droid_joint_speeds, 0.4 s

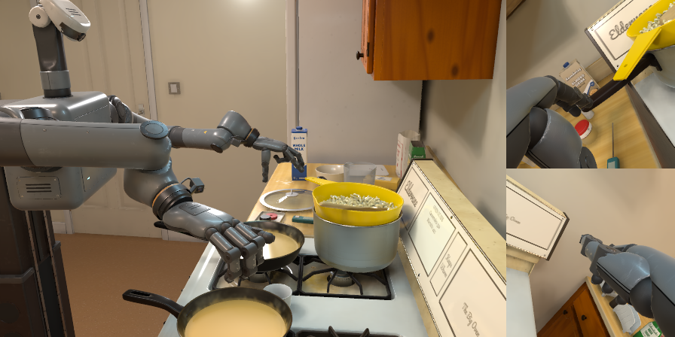R joints 110 121 -115 127 -143 62 -96, 504 -468 1165, 32 -26 -91, 71 -58 41, 0, tips 66 95 79, 27 81 104, 6 85 110, -16 79 105. L joints 11 67 -21 124 27 -56 53, 595 290 1099, 29 -2 -96, -96 0 -29, 96, tips 17 13 122, 29 -106 123, 6 -107 125, -13 -40 67. Torso joints 769. Base. Camera 568 -1065 1507, -5 96 -28, 100 4 -3

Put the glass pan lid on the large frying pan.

[0.00, 0.00, 0.00, 0.00, 0.00, 0.00, 0.00, 1.00, 0.000, 0.000, 0.000, 0.000, 0.000, 0.000, 0.000, 0.000, 0.000, 0.000, 0.000, 0.000, -0.16, 0.11, -0.21, -0.09, 0.06, -0.35, 0.47, 0.00, 0.000, 0.000, 0.000, 0.000, 0.000, 0.000, 0.000, 0.000, 0.000, 0.000, 0.000, 0.000, 0.001, 0.000, 0.000, 0.000]
